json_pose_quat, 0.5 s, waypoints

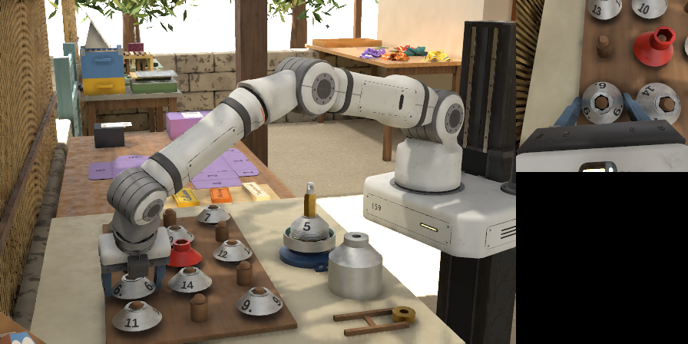R 767 -15 22, -11 -48 -87, -97 22 0, 76. Camera 1128 961 511, -52 -81 -27, -84 54 -1
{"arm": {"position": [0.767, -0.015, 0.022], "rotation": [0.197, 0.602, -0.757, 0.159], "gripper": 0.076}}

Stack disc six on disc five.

{"arm": {"position": [0.749, -0.014, 0.060], "rotation": [0.200, 0.592, -0.764, 0.156], "gripper": 0.066}}
